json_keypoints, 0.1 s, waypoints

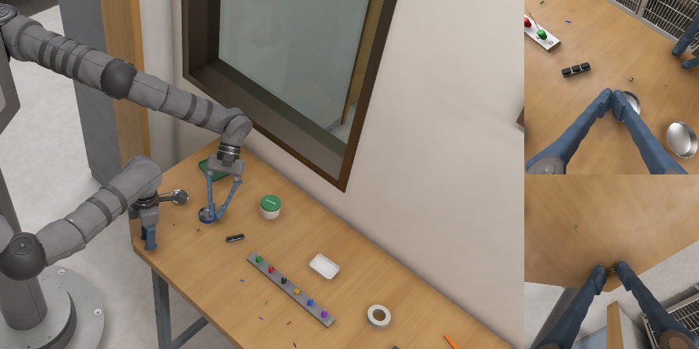R 531 -63 14, 2 -3 -100, 55 -83 3, 20. L 680 63 23, 0 -70 -71, -100 0 0, 0. Camera 935 -990 1386, -9 67 -74, 97 22 8
{"right": {"points": [529.4, -59.9, 134.3, 520.3, -46.6, 13.7, 542.5, -79.9, 15.0]}, "left": {"points": [680.3, 147.6, 108.0, 670.2, 63.1, 22.8, 690.2, 63.0, 22.8]}}

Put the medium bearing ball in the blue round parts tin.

{"right": {"points": [529.2, -59.0, 126.6, 523.9, -52.1, 6.2, 539.0, -74.6, 7.3]}, "left": {"points": [680.8, 147.5, 107.5, 670.9, 62.9, 22.4, 690.9, 62.8, 22.4]}}
